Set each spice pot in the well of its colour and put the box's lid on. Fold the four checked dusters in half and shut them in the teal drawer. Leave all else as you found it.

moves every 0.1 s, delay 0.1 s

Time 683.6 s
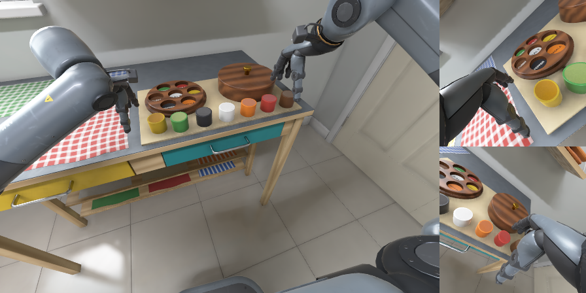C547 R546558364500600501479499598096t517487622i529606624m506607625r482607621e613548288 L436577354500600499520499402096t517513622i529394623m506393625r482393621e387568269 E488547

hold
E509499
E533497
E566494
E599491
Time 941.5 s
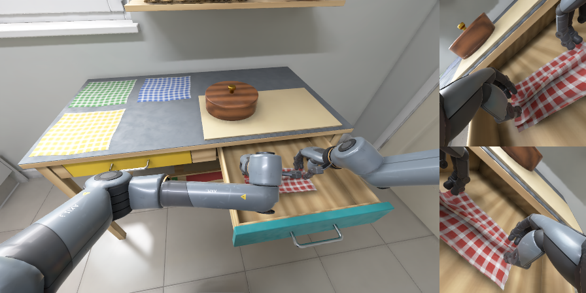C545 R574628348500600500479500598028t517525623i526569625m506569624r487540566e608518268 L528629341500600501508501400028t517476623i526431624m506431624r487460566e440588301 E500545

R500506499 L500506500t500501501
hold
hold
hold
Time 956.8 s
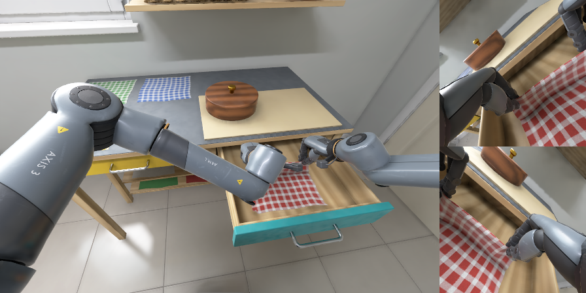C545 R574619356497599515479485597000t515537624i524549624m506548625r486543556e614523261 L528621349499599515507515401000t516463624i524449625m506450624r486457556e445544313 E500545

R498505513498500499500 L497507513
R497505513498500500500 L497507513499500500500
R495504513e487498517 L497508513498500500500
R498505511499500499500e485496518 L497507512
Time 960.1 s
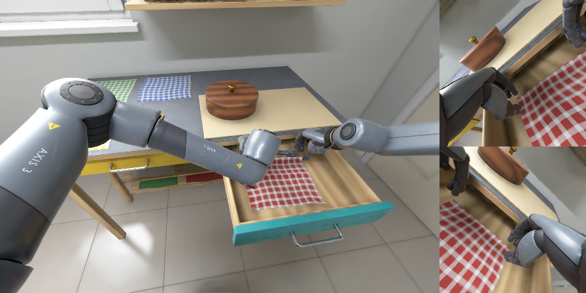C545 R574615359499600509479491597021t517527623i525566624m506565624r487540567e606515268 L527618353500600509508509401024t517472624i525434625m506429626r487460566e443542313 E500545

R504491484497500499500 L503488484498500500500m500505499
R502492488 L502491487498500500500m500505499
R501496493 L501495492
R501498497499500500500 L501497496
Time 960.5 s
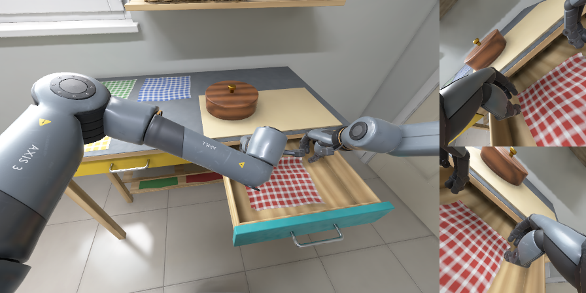C545 R576611354499600506479494597021t517527623i525566624m506565624r487540567e606510263 L528614348500600506508506401022t517472624i525434625m506433625r487460566e442539313 E500545

hold
hold
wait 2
R501499500500501501500
R504498501501503502500
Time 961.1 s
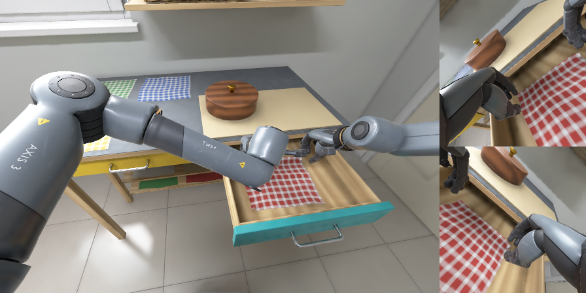C545 R576611353499600506479494598021t517527623i525566624m506565624r487540567e606510262 L528613347500600506508506400021t517472624i525434625m506434625r487460566e442539312 E500545

R507496501502505503500
R510494502502506504500
R514493502502508504500
R518494502502510505500
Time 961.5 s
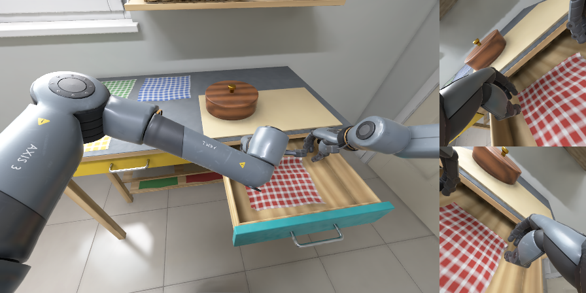C545 R579609354496600508485492599021t517527623i525566624m506565624r487540567e608510260 L528613347500600506508506400021t517472624i525434625m506434625r487460566e442539312 E500545

R521496501502512506500
R526498499502514507500e510504485
R530501496501516507500e512506483
R533506492499517506500e513509482
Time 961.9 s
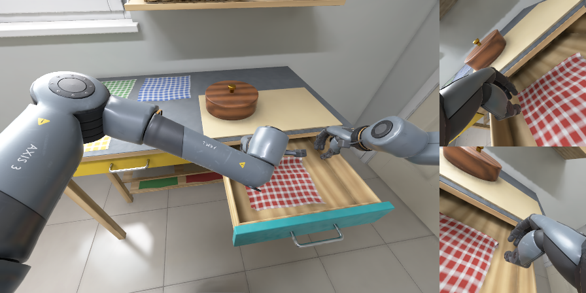C545 R588607354488598512504488599021t517527623i525566624m506565624r487540567e611511254 L528613347500600506508506400021t517472624i525434625m506434625r487460566e442539312 E500545

R534509489499515504500e514512481
R532512488498513503500e516518480
R525513488497510501500e518523480
R511510492498504498500e517527483
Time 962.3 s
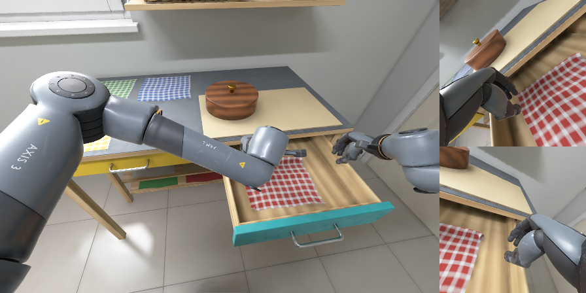C545 R602610350483598514527491596021t517527623i525566624m506565624r487540567e617517246 L528613347500600506508506400021t517472624i525434625m506434625r487460566e442539312 E500545

R497501501499496494500e515529487
R487497506499491492500
R479495507498488493500e511530498
R474495505497486494500
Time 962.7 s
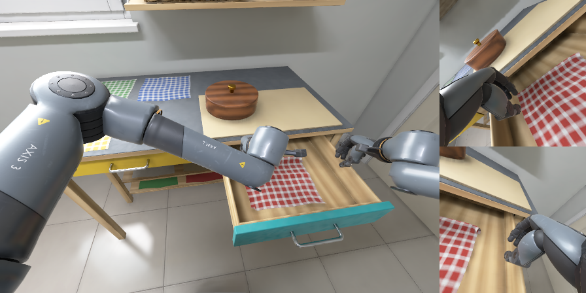C545 R603612350489599512524491597021t517527623i525566624m506565624r487540567e624529241 L528613347500600506508506400021t517472624i525434625m506434625r487460566e442539312 E500545

R468494504497484494500
R469497501496484495500
R469496500496484496500
R472496499497485496500
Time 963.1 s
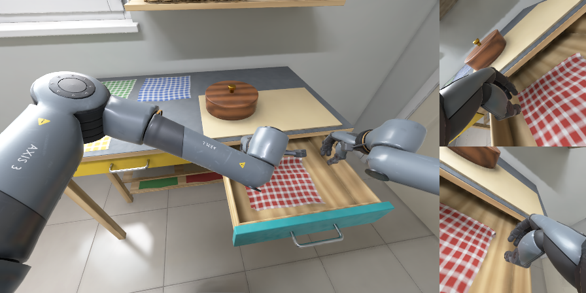C545 R591610351495600505501495600021t517527623i525566624m506565624r487540567e627541243 L528613347500600506508506400021t517472624i525434625m506434625r487460566e442539312 E500545

R476496499498487497500
R481498499498490498500
R487498499499493499500
hold
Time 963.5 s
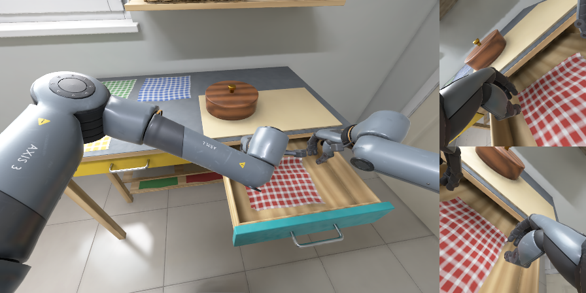C545 R580609350500600500482500598021t517527623i525566624m506565624r487540567e627547247 L528613347500600506508506400021t517472624i525434625m506434625r487460566e442539312 E500545

R499499500500499500500
R500500500
hold
hold
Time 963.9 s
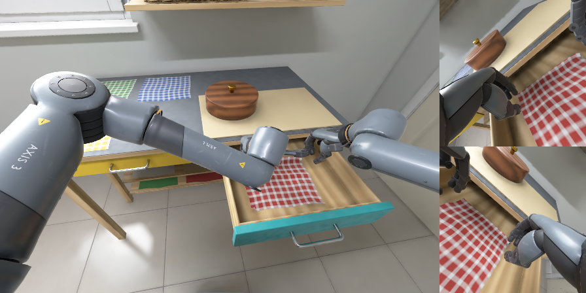C545 R579609350500600500478500598021t517527623i525566624m506565624r487540567e627548248 L528613347500600506508506400021t517472624i525434625m506434625r487460566e442539312 E500545

hold
R500504500t500497500i500504500m500504500 L500504499499500500500t500503500i500498500m500498500
R500508499t500491500i501509500m500510500 L499508498t500508500i501492500m500493500
R500512499t500490500i501511500m500511500 L499511498498500500500t500511500i501489500m500489500
R500515499 L499512497498500500500
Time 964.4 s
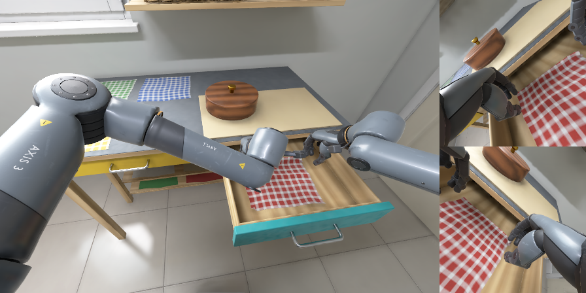C545 R579611350500600500478500598028t517524623i526569624m506569624r487540567e627549247 L527615347499600505508505400027t517475624i525432625m506432625r487460566e442540312 E500545

R499517500 L499514497498500500500
R499517500i500501500 L499515497497500499500m500499500
R499517499 L499515498
R500517499500501500500 L499515499499500500500
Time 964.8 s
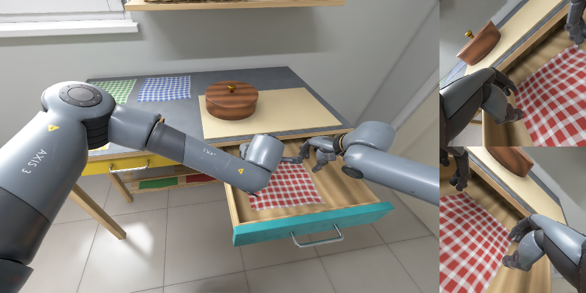C545 R578618350500600500478500598043t517517623i526577624m506577624r487540567e627554248 L527621345500600501508501400044t517483624i526423625m506423625r487460566e442543313 E500545

R500518499 L499516499
R500518499 L500516499e503506501
R500515500 L500514499e504504501
R500514500 L500512500
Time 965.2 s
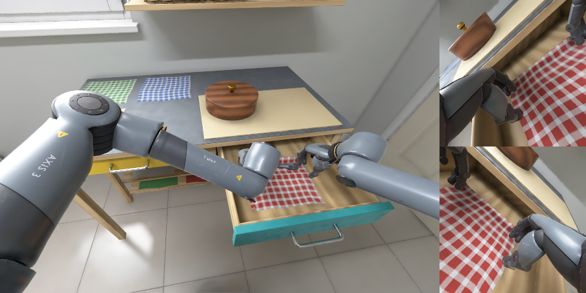C545 R578625350500600500479500598043t517517623i526577624m506577624r487540567e626559248 L527628345500600500508500400044t517483624i526423625m506423625r487460566e443547313 E500545

R500511500 L500509500
R499508500 L500507500
L500504500
hold
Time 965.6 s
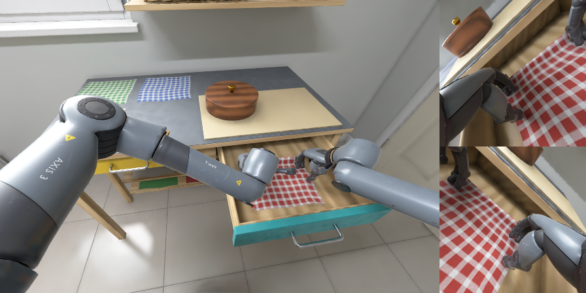C545 R578630350500600500479500598043t517517623i526577624m506577624r487540567e626563248 L527632345500600500508500400044t517483624i526423625m506423625r487460566e444549313 E500545

hold
R500500500
R500502500 L500501500
R500504500 L500503500
R500504499 L500504500
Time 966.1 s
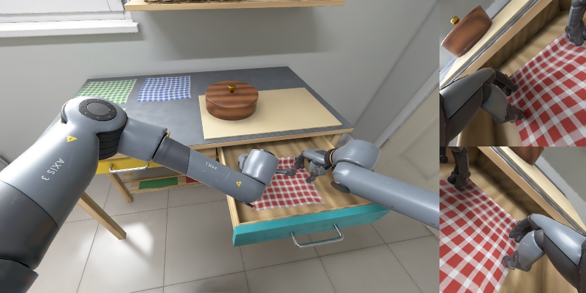C545 R578631350500600500479500598043t517517623i526577624m506577624r487540567e626563248 L527633345500600500508500400044t517483624i526423625m506423625r487460566e444550313 E500545

R500504499 L499504500
R500505500 L499505500
R500505500
Rt500500501 Li500500499
